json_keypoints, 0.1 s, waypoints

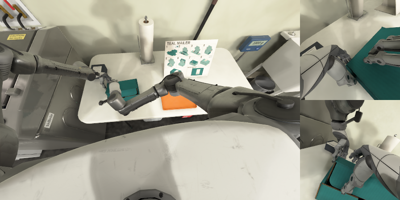R 566 164 859, 37 19 -91, 93 -7 37, 94, tips 9 -9 133, 25 105 136, 7 97 135, -11 97 131. L 649 214 821, -37 -12 -92, -87 39 30, 59, tips 12 -14 135, 24 -88 135, 6 -89 135, -11 -89 131. Base. Head -13 64. Camera 117 -12 1505, 43 -10 -90, -23 -97 0
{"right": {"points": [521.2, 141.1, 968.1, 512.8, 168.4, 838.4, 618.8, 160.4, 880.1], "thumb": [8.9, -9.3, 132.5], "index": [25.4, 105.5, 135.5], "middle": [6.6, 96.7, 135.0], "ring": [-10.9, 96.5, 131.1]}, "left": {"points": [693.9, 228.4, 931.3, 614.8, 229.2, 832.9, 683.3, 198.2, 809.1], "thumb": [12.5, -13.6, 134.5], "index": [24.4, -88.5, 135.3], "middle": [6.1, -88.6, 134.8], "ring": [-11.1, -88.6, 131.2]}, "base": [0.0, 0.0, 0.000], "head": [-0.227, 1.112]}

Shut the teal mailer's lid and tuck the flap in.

{"right": {"points": [529.5, 140.6, 967.4, 521.3, 167.3, 840.9, 614.0, 161.6, 871.5], "thumb": [9.0, -4.9, 133.7], "index": [25.4, 101.1, 136.3], "middle": [6.7, 97.4, 135.4], "ring": [-10.9, 96.6, 131.1]}, "left": {"points": [693.4, 229.5, 930.1, 616.0, 228.6, 831.0, 681.2, 199.2, 808.7], "thumb": [12.5, -15.5, 133.6], "index": [25.0, -86.0, 135.2], "middle": [6.1, -88.8, 134.8], "ring": [-11.1, -88.7, 131.2]}, "base": [0.6, -0.4, 0.000], "head": [-0.223, 1.110]}
